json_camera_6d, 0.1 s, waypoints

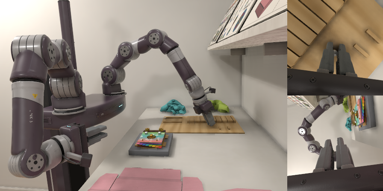R -128 109 684, 58 -18 79, 7 98 17, 12. L 332 133 1122, 46 84 28, 31 14 -94, 12. Base. Camera 356, -6 -98 -16
{"right": {"position": [-0.128, 0.109, 0.684], "rotation": [0.809, 0.046, -0.586, 0.071, 0.982, 0.175], "gripper": 0.012}, "left": {"position": [0.332, 0.133, 1.122], "rotation": [0.832, -0.517, 0.202, 0.314, 0.139, -0.939], "gripper": 0.012}, "base": [0.000, 0.000, 0.000]}

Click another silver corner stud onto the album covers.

{"right": {"position": [-0.128, 0.109, 0.684], "rotation": [0.809, 0.044, -0.586, 0.068, 0.984, 0.167], "gripper": 0.012}, "left": {"position": [0.329, 0.104, 1.116], "rotation": [0.834, -0.514, 0.201, 0.309, 0.134, -0.942], "gripper": 0.000}, "base": [0.000, 0.000, 0.000]}
